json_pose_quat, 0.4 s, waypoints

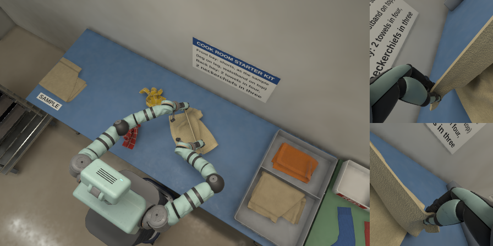R 520 -182 118, 10 -6 -99, 83 -54 12, 0, tips 9 34 105, 18 39 104, 4 44 106. L 687 25 118, 20 7 -98, -79 60 -12, 0, tips 12 -32 105, 18 -43 106, 4 -41 105. Base. Camera 128 -360 1707, 28 20 -94, 52 -85 -2
{"right": {"position": [0.520, -0.182, 0.118], "rotation": [0.051, 0.878, 0.476, 0.030], "gripper": 0.000, "thumb": [0.009, 0.034, 0.105], "index": [0.018, 0.039, 0.104], "middle": [0.004, 0.044, 0.106]}, "left": {"position": [0.687, 0.025, 0.118], "rotation": [0.107, -0.447, 0.888, -0.012], "gripper": 0.000, "thumb": [0.012, -0.032, 0.105], "index": [0.018, -0.043, 0.106], "middle": [0.004, -0.041, 0.105]}, "base": [0.000, 0.000, 0.000]}

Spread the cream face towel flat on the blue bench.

{"right": {"position": [0.499, -0.167, 0.094], "rotation": [0.026, 0.877, 0.480, 0.013], "thumb": [0.018, 0.073, 0.082], "index": [0.014, 0.017, 0.091], "middle": [0.004, 0.029, 0.098]}, "left": {"position": [0.669, 0.043, 0.094], "rotation": [0.092, -0.452, 0.887, 0.016], "thumb": [0.018, -0.070, 0.083], "index": [0.014, -0.017, 0.091], "middle": [0.004, -0.029, 0.098]}}
